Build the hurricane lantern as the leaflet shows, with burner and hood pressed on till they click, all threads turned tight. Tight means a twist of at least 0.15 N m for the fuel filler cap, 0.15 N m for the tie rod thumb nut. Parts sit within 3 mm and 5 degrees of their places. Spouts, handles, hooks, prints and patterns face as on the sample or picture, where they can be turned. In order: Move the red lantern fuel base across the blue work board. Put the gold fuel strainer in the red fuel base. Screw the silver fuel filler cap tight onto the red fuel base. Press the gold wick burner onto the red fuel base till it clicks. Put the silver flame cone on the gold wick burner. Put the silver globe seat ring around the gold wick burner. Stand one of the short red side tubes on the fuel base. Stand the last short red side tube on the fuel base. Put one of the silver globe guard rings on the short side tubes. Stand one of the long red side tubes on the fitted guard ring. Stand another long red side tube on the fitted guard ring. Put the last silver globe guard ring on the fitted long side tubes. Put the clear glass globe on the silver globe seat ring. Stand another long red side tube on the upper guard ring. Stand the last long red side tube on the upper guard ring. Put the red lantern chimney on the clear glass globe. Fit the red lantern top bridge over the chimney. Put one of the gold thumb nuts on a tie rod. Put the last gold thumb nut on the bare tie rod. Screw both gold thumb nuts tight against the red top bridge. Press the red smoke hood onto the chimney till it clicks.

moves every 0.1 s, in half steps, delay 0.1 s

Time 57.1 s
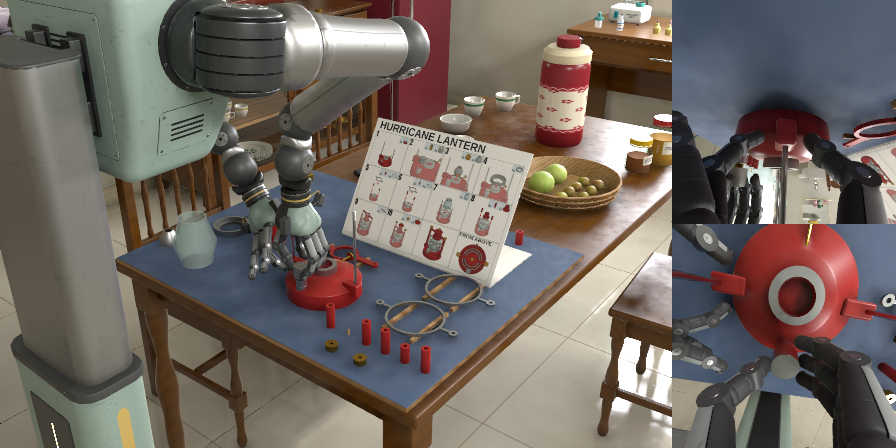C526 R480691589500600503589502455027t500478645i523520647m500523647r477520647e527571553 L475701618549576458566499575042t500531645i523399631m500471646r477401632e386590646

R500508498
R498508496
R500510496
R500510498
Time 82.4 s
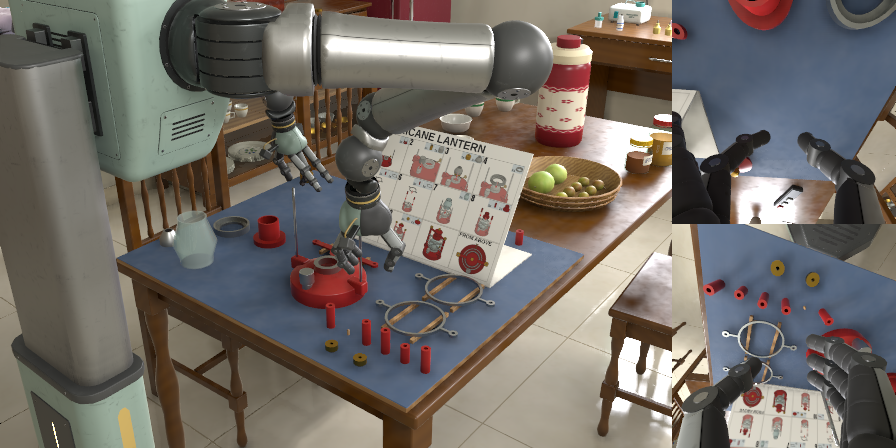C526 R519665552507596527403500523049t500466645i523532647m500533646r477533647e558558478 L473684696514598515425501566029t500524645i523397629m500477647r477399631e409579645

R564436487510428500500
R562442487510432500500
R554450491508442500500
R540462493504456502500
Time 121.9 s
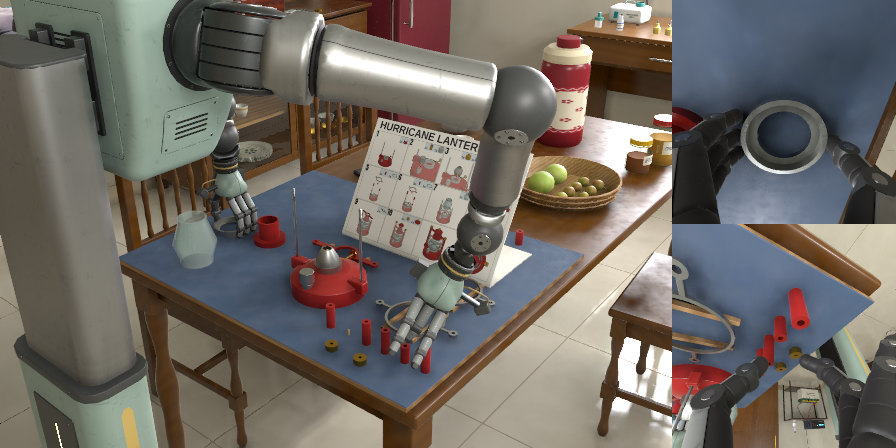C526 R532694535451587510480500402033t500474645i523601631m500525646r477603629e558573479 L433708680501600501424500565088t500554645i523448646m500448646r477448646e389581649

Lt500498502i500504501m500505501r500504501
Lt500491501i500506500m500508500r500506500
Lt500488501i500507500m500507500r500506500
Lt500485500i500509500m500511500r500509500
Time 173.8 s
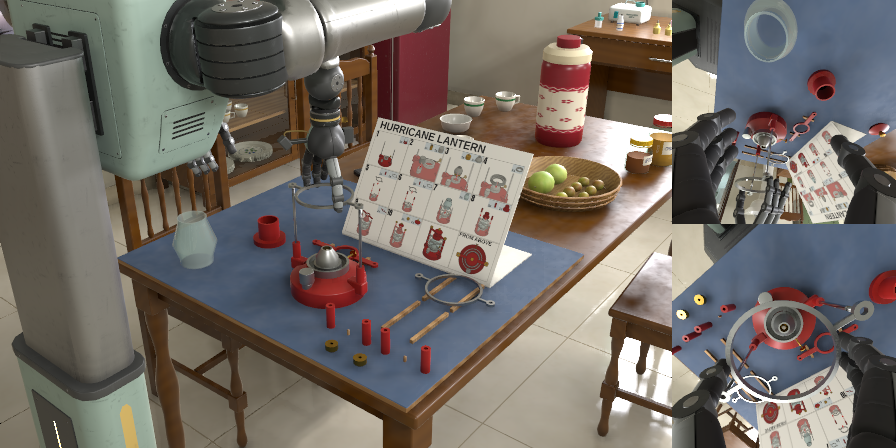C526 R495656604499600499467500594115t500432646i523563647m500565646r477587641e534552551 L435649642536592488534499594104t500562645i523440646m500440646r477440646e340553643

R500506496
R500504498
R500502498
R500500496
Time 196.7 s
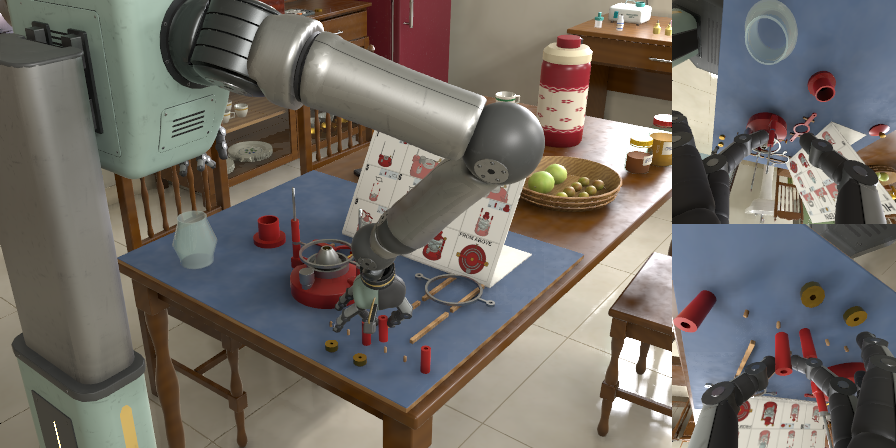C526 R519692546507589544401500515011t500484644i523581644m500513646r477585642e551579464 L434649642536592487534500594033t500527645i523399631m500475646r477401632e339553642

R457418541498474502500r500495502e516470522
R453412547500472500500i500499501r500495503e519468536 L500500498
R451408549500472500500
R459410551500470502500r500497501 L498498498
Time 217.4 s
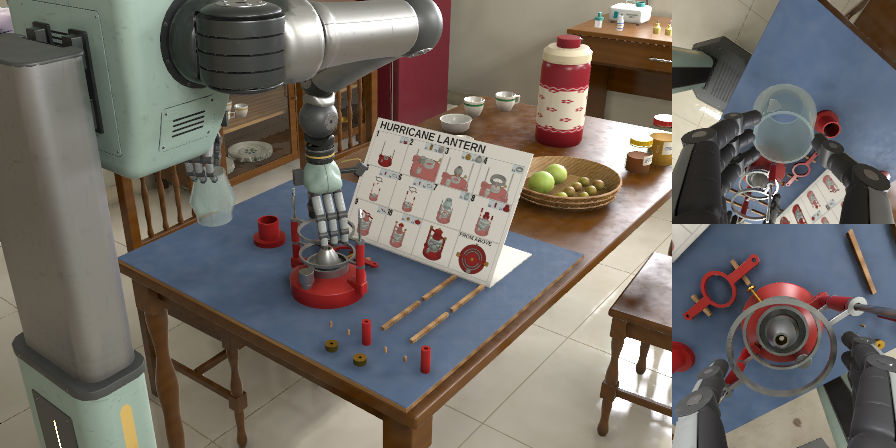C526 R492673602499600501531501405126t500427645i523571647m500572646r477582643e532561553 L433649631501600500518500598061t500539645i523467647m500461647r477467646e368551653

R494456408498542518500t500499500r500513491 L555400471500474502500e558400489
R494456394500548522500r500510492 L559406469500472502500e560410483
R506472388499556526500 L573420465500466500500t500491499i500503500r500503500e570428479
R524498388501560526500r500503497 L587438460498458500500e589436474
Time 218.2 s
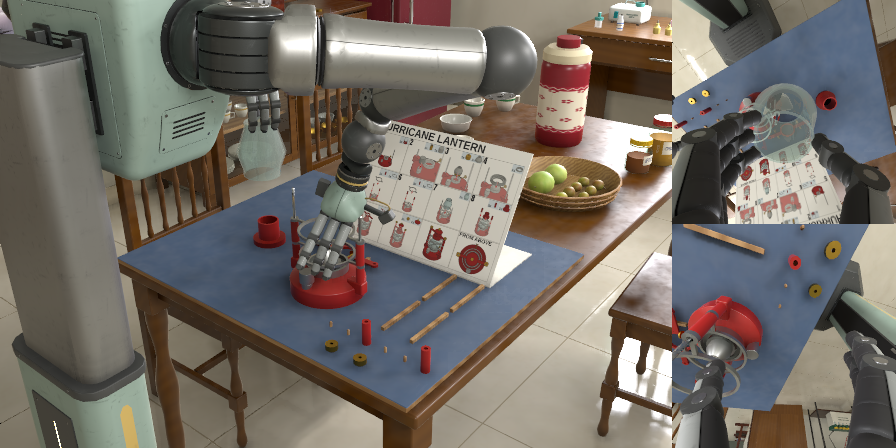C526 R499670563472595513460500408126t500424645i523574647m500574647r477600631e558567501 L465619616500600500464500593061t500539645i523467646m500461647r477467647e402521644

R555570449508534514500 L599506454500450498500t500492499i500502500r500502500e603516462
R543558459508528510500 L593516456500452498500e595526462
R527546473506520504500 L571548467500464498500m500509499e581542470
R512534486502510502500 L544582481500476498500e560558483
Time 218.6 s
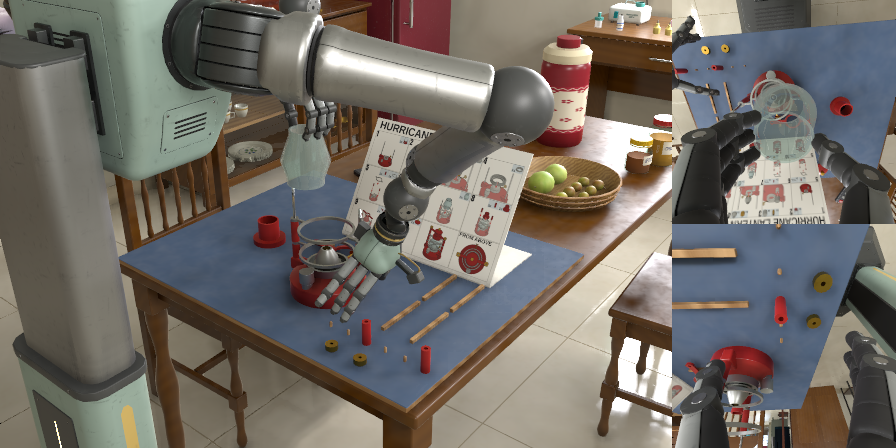C526 R512686552467591527437500422126t500424645i523574647m500574647r477601630e556574478 L488621606500600500432500573061t500539645i523467647m500461647r477467647e425525636

R502518498 L518602492500488498500e542570495
R498504502 L500606502500496498500e528568499
L494596502e518568502
Rr500502498 L494582500e512568504
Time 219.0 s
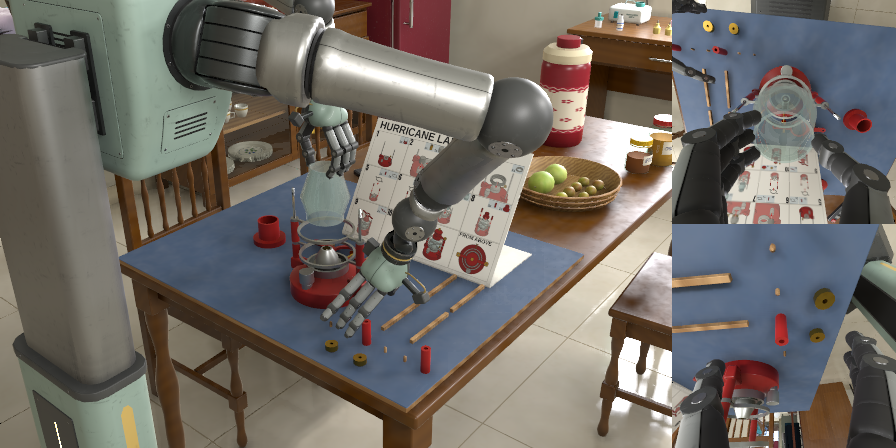C526 R514691551467590529434500425126t500424645i523574647m500574647r477601630e555576476 L495642603500600500424500565061t500539645i523467647m500461647r477467647e435538634

L496560498
L496540498t500493499r500502499
L496520500
hold
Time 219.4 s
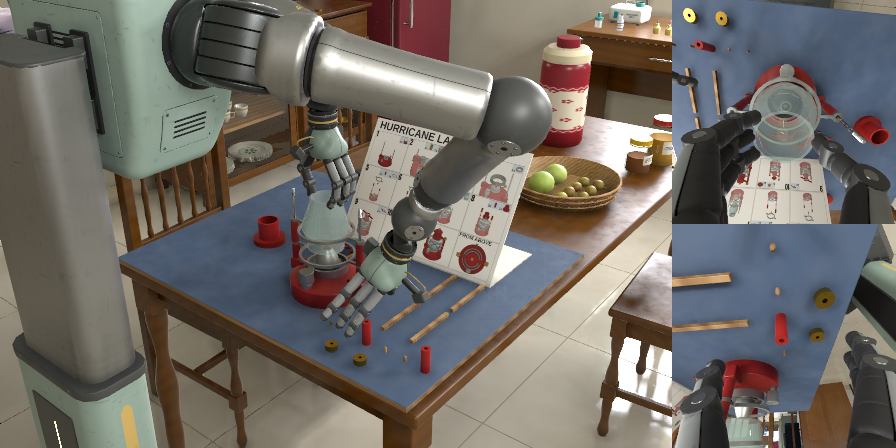C526 R514691550467590529434500425126t500424645i523574647m500574647r477601631e555575476 L495656603501600500424500565061t500540645i523467647m500461647r477467647e437549634

Lt500491499
Lm500510499
Lt500490499
Lr500503500
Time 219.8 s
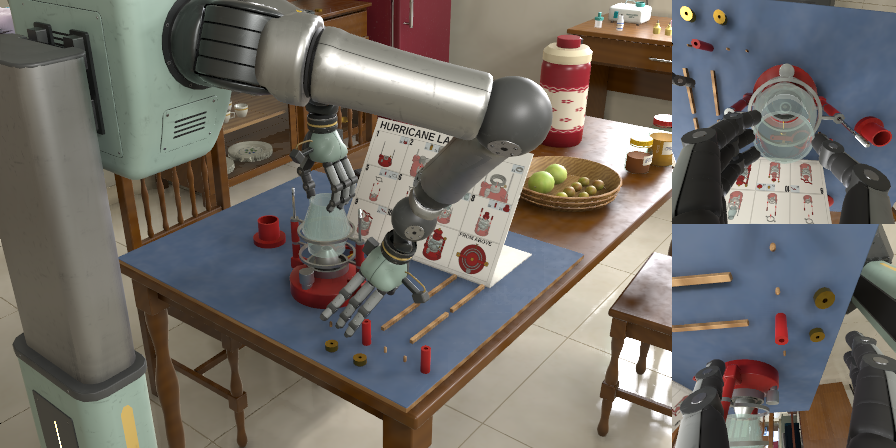C526 R514691551467590529434500425126t500424645i523574647m500574647r477601631e555575476 L495657603501600500424501565061t500539645i523467647m500461647r477467646e437550634

R496498502 L496498500
Lt500491499
R496498502 L494498502
hold
L496496500t500492499r500502499
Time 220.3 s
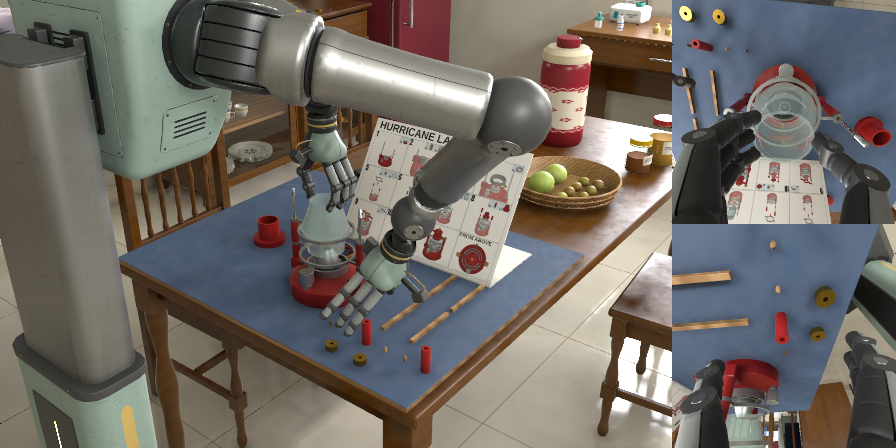C526 R514691551467590529434500425126t500424645i523574647m500574647r477601631e555576477 L494657604501600500424501565061t500539645i523467647m500461647r477467646e437550634

hold
Ri500502499 Lr500502500
Ri500509496 Lm500509499
Ri500514493
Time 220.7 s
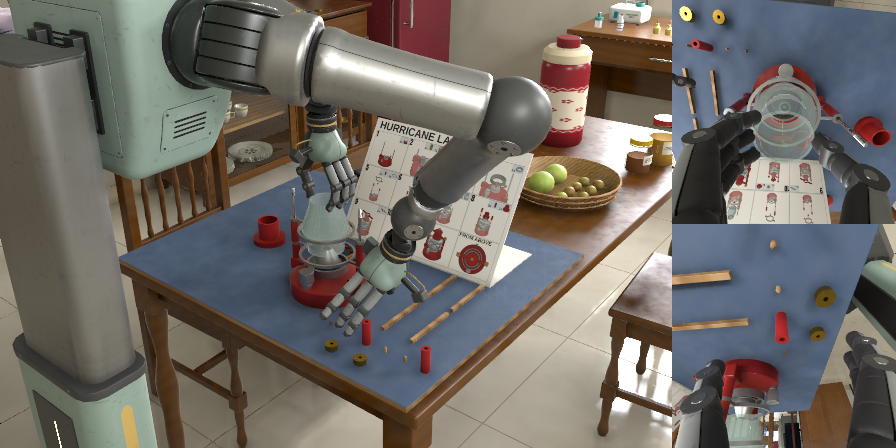C526 R514691551467590529434500425126t500424645i523575646m500574647r477601631e555576477 L494657604501600500424501565061t500539645i523467647m500461647r477467646e437550634

Ri500524485
hold
Ri500514489
hold
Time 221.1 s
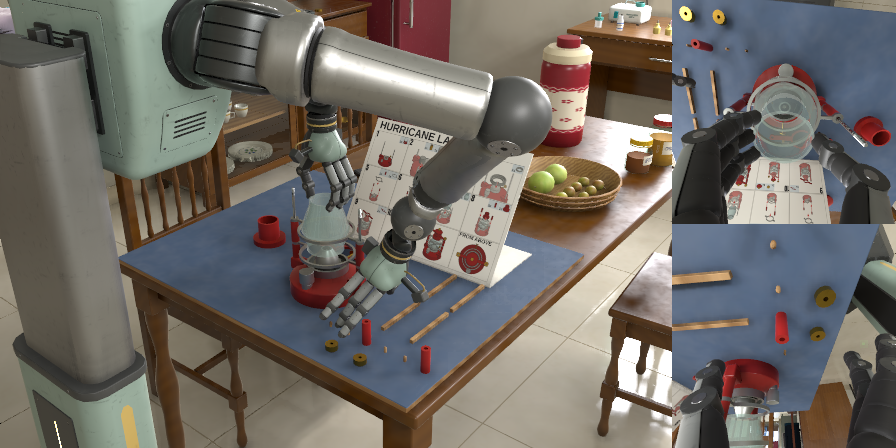C526 R514691551467590529434500425126t500424645i523598633m500574647r477601631e555576477 L494657604501600500424501565061t500539645i523467647m500461647r477467647e437550634

hold
hold
R498498500t500503500i500501500m500496500r500502498 L498514500498500498500
Rt500507500m500493500 L498530502496500496500
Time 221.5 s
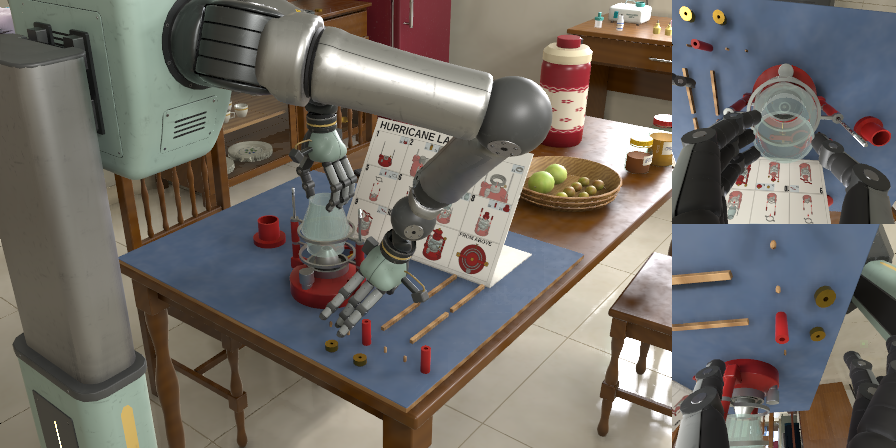C526 R514691551467590529434500425126t500425645i523603629m500573647r477601631e555576477 L495658604501600499424501565061t500539645i523467647m500461647r477467647e437551635

Rt500510500m500491500 L498536502
R498498500t500511500m500490500r500502498 L498530502
Rt500509500m500490500 L498520500
R498498498502502500500t500508499m500489499 L498510498
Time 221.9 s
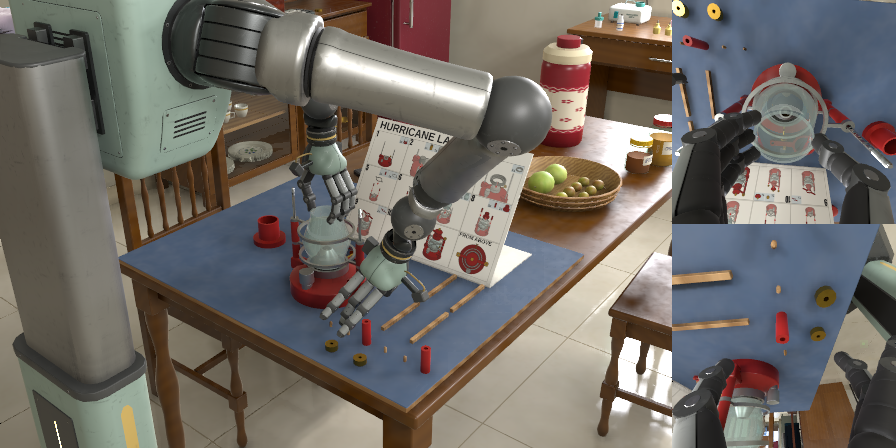C526 R514691551467590529434500425108t500436646i523603629m500562647r477600631e555576477 L495665604502600498424503565061t500539645i523467647m500461647r477467647e436555635

Rt500506499m500489500 L496506498
Rt500506499m500489500 L496508500
Rt500506499m500489500 L498510502
Rt500508500m500489500 L498510500
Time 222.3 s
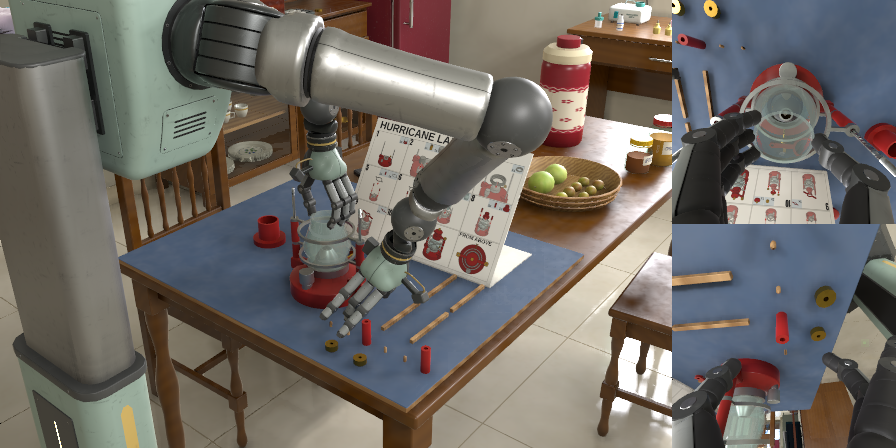C526 R514691551467590530433501426088t500443645i523603629m500549647r477600631e555576476 L495667604503600498424503565061t500539645i523467647m500461647r477467647e437557635

Rt500508500m500488500 L496508500
Rt500509500m500488500
Rt500509500m500488500
Rt500509500m500489500
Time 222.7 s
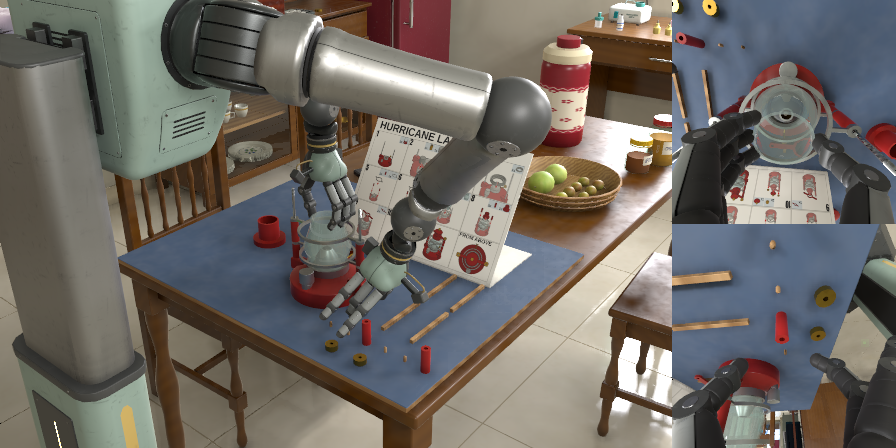C526 R514691551467590530433501426065t500452645i523603629m500535647r477600631e555576476 L495668604503600499424503565061t500539645i523467647m500461647r477467647e437558634

Rt500509500m500495500
Rt500509500m500495500
Rt500510500
Rt500511500m500498500
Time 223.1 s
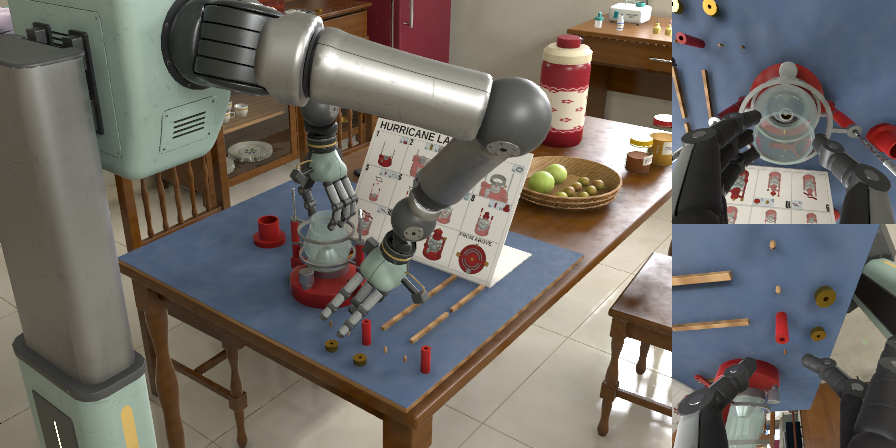C526 R514691551467590530433500426045t500463645i523603629m500526647r477600631e555576476 L495668604503600498424503565061t500540645i523467647m500461647r477467647e437558634

Rt500501500m500497500
Rt500504499i500498501m500491498r500501499
Rt500502500i500500499m500501500r500502498
Rt500505500i500501499m500503500
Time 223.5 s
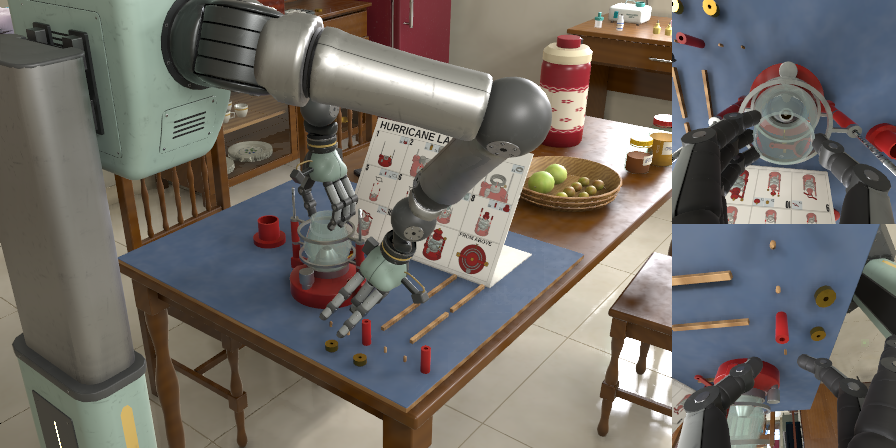C526 R514691551467590530433500426035t500468645i523601630m500521646r477600632e555576476 L495668604503600498424503565061t500540645i523467647m500461647r477467647e437558634

Rt500505500r500503497 L492506500
Rt500503499i500500501m500496499
Rt500507498i500495505m500487496r500500499
Rt500501500i500499500m500499500r500503497
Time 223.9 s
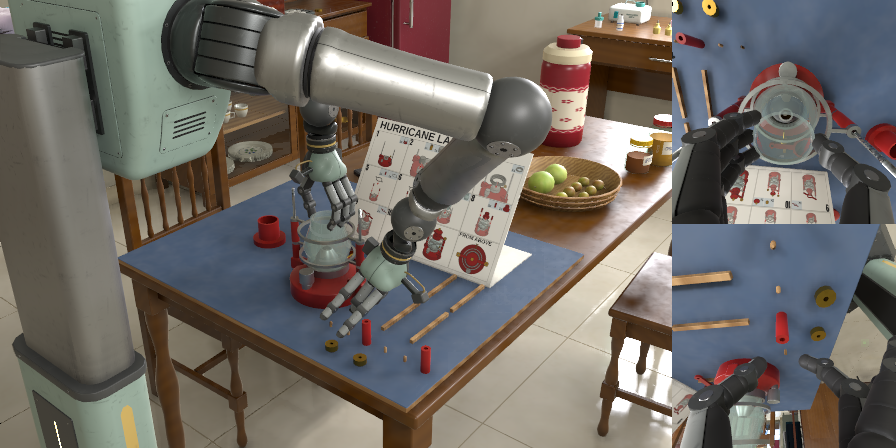C526 R514691551467590530433500426032t500472644i523603629m500522646r477599632e555576476 L495668604503600498424503565061t500539645i523467647m500461647r477467647e437558635

Rt500500501i500501499m500505502r500503498
Rr500502498 Lt500493499r500502499
R498508500r500504496 Lt500497500i500501500m500504500r500501500
R498524502m500502500 Lt500500501i500499500m500500501r500500501
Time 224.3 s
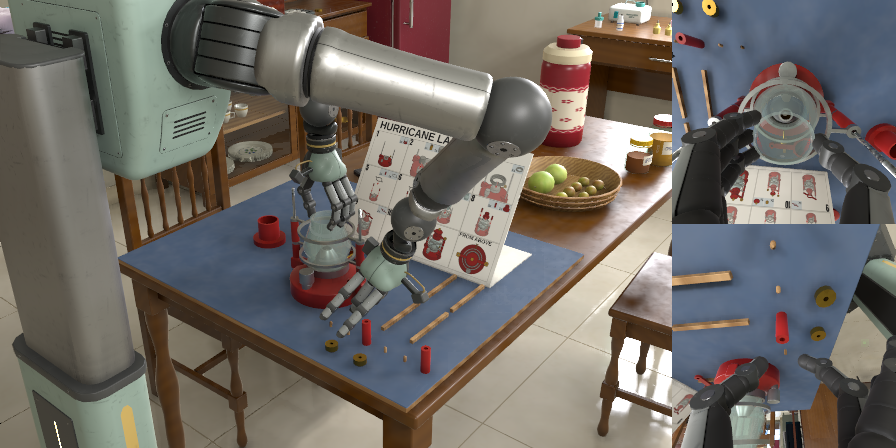C526 R514691551467590530433501426033t500473645i523603629m500524647r477599632e555576476 L495668604503600498424503565061t500540645i523467647m500461647r477467646e437558635

R498536500r500503497 Lt500501500m500499500r500499500
R498540500 Li500499500r500499500
R498534500 L496500500t500501500i500499500m500499500r500499500
R498526500500500498500 Lt500501500i500498500m500498500r500498500
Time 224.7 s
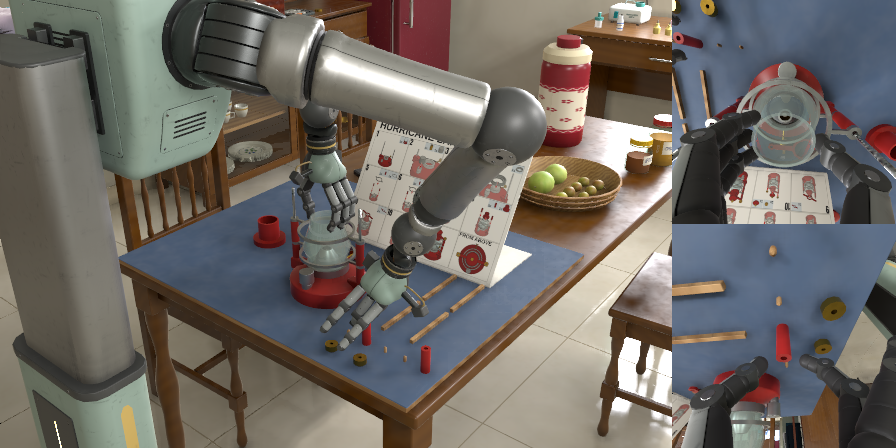C526 R514700551467590530433500425034t500473645i523603629m500525647r477602629e555581480 L494669604503600498424503565065t500541645i523466647m500459647r477466647e437558635

R496514498 L496484500t500505500i500494500m500495500r500494500
Re500504504 L496460500t500508500i500488500m500492500r500488500e500470500
L494430502500502500500t500508500i500488500m500492500r500488500
R498498500 L490408504502506500500t500505500m500496500
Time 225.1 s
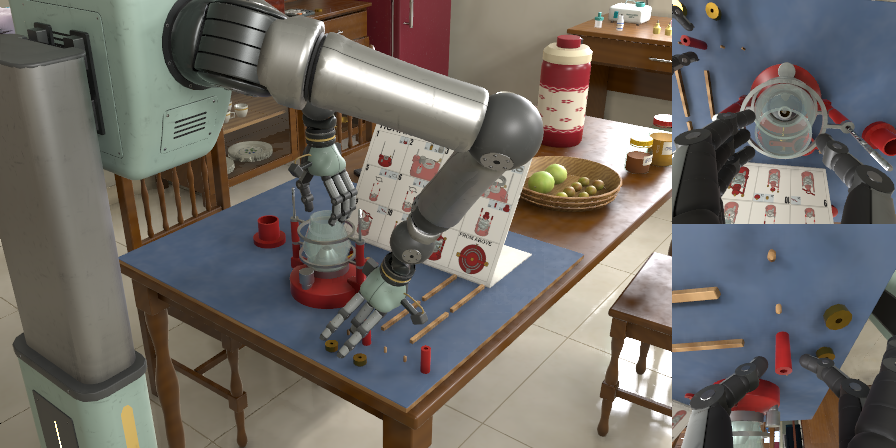C526 R514702551468590530433501425034t500473645i523603629m500525647r477602629e554582480 L494663604503600498424503565075t500546645i523458647m500453647r477458647e436555635

L468410515504516496500m500499500
L439430533506532492500i500498500m500501500
L415458550510546490500e411450542
L403484558510552488500e395466544
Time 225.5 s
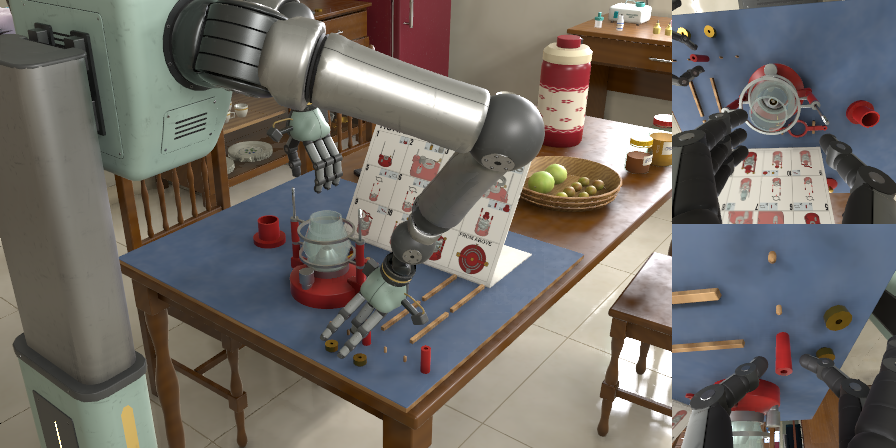C526 R514702551468590530433501425034t500473645i523603629m500525647r477602629e554582480 L483645611508600503441502581080t500549645i523452647m500451647r477452647e421539643

L397498560508556486500e369484547
L397502560508558484500e351496541
L395502562506558482500e329508529
L397502560504556482500e316520512
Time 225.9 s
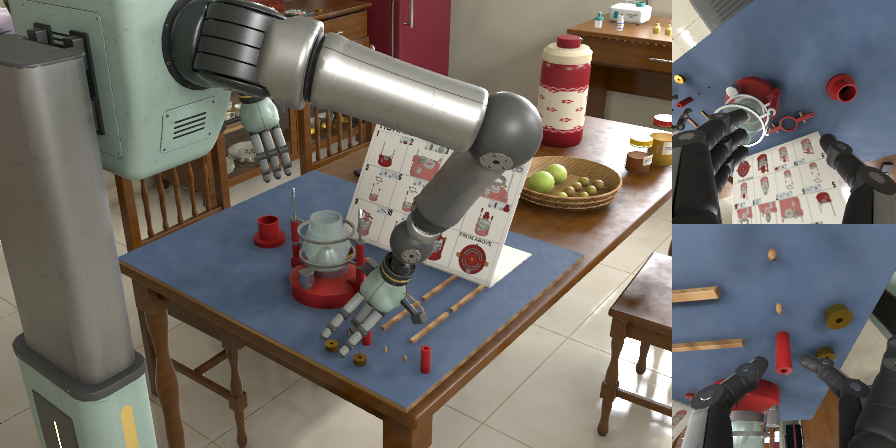C526 R514702551468590530433501425034t500473645i523603629m500525647r477602629e554582480 L464646623520598503475502597080t500549645i523452647m500452647r477452647e398537650

L397500560502556482500e312528490
L403500558502554482500e319546470
L415502550500548484500e345562459
L431502543498538488500e389556460
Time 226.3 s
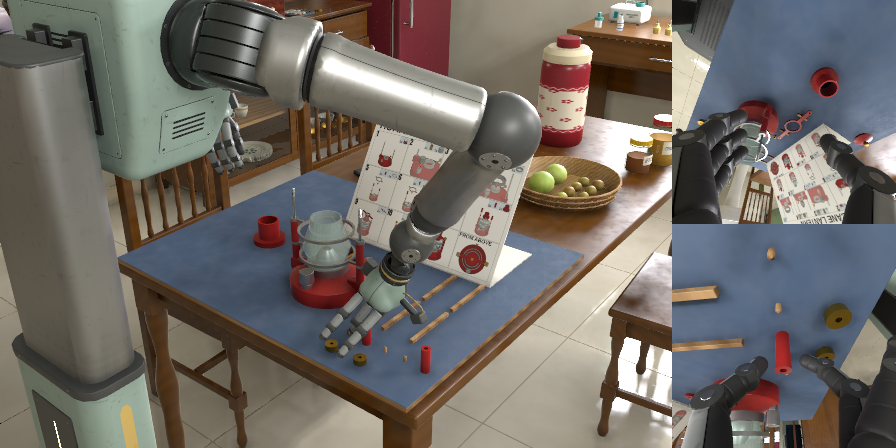C526 R514702551468590530433501425034t500473645i523603629m500525647r477602629e554582480 L442646636533594494516501599080t500549645i523452647m500452647r477452647e357544649

R502500498 L451508529498528492500e435540471
L474516517500516496500e472520487
L490514506502508500500
L496506502
